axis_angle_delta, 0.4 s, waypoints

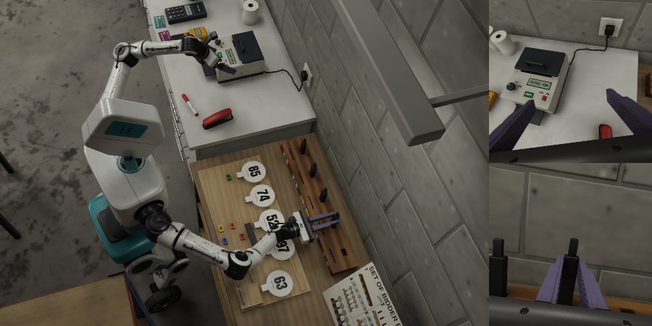R 711 -476 126, 97 -23 0, -23 -97 0, 25. L 619 292 361, 61 9 -79, 14 -99 0, 128. Base. Camera -86 -936 2058, 27 39 -88, 86 -51 4

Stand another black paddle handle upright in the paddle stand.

right position: 0.0 0.0 -0.7; rotation: 0.68 0.74 -0.02 0.4; gripper: 0.0
left position: 0.0 0.0 0.0
base: 0.0 0.0 0.0
